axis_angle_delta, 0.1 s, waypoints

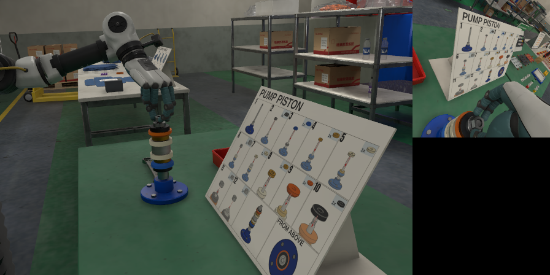R 579 -463 1005, 0 1 -100, 42 -91 -1, 19, tips 14 29 124, 23 64 125, 6 63 124, -9 41 56, -22 41 51. Base. Camera 333 -1316 1209, 38 88 -29, 91 -40 -4

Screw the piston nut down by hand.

position: 0.0 0.0 0.1; rotation: 0.00 0.00 1.00 53.9; gripper: 2.4; thumb: 0.0 -0.1 0.0; index: 0.0 0.3 0.0; middle: 0.0 0.2 0.0; ring: -0.1 0.0 0.5; little: 0.1 -0.2 0.4
base: 0.0 -0.1 0.0
